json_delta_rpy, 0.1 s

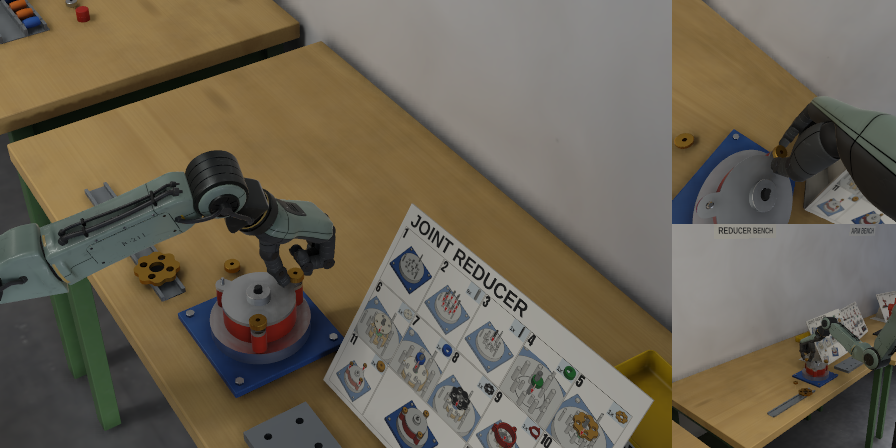R 628 298 917, 0 0 -100, 76 65 0, 9, tips 19 36 149, 21 76 151, 8 52 89, -13 48 80. Base. Camera 845 -795 1975, -11 75 -66, 99 14 0

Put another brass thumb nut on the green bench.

{"arm": {"grip": 0.00, "thumb": {"thumb_x": 0.9, "thumb_y": 5.2, "thumb_z": -0.6}, "index": {"index_x": 1.1, "index_y": -4.9, "index_z": -0.6}, "middle": {"middle_x": 0.1, "middle_y": -0.1, "middle_z": -2.6}, "ring": {"ring_x": 0.7, "ring_y": 0.0, "ring_z": -2.6}}}
